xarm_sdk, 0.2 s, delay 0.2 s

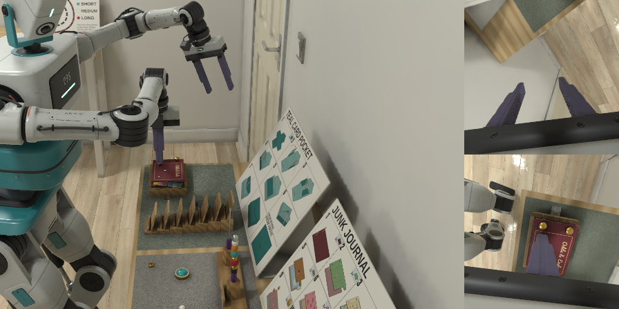R 348 147 73, 0 1 -100, 98 21 0, 0. L 511 364 230, 33 9 -94, -91 27 -30, 70. Base. Camera 649 -1257 865, -5 88 -48, 100 7 2
right.set_servo_cartesian([348.0, 146.9, 73.4, 179.8, -0.3, 102.0])
right.set_gripper_position(0)
left.set_servo_cartesian([511.0, 364.1, 229.9, -162.3, 10.1, -103.5])
left.set_gripper_position(463)
base.move(0.0, 0.0, 0.0)

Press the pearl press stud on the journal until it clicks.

right.set_servo_cartesian([347.3, 146.1, 58.6, 179.9, -0.1, 102.0])
left.set_servo_cartesian([511.6, 364.4, 229.1, -162.4, 10.1, -103.5])
